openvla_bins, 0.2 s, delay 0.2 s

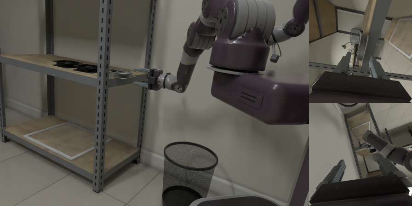R 332 -205 933, -78 32 54, -56 5 -83, 94. L -85 -130 1091, -91 -20 36, -11 96 26, 56. Camera 794, 11 -96 -27

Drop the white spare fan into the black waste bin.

128 128 128 128 128 128 255 114 126 134 128 128 128 130
